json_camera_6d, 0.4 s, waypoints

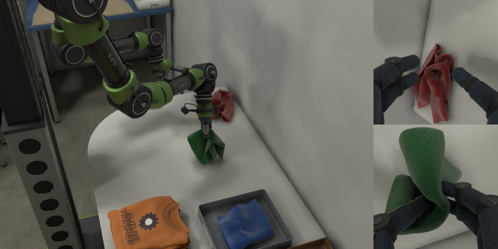R 74 33 1522, 8 72 68, 4 -69 73, 2, tips 0 -8 142, 12 11 145, -12 12 145. L -9 -161 1683, 78 59 21, -63 73 27, 38, tips 0 28 146, 12 -27 147, -12 -27 147. Base. Camera 1152, 0 -76 -65
{"right": {"position": [0.074, 0.033, 1.522], "rotation": [-0.996, 0.037, 0.084, 0.035, -0.688, 0.725], "gripper": 0.002, "thumb": [0.000, -0.008, 0.142], "index": [0.012, 0.011, 0.145], "middle": [-0.012, 0.012, 0.145]}, "left": {"position": [-0.009, -0.161, 1.683], "rotation": [-0.001, 0.339, -0.941, -0.625, 0.734, 0.265], "gripper": 0.038, "thumb": [0.000, 0.028, 0.146], "index": [0.012, -0.027, 0.147], "middle": [-0.012, -0.027, 0.147]}, "base": [0.000, 0.000, 0.000]}

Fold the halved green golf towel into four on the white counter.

{"right": {"position": [0.092, 0.022, 1.517], "rotation": [-0.948, -0.105, 0.300, 0.286, -0.694, 0.660], "gripper": 0.000, "thumb": [0.000, 0.014, 0.129], "index": [0.012, -0.008, 0.135], "middle": [-0.012, -0.009, 0.135]}, "left": {"position": [-0.008, -0.123, 1.662], "rotation": [-0.011, 0.165, -0.986, -0.606, 0.783, 0.137], "gripper": 0.037, "thumb": [0.000, 0.027, 0.146], "index": [0.012, -0.027, 0.147], "middle": [-0.012, -0.026, 0.147]}, "base": [0.000, 0.000, 0.000]}
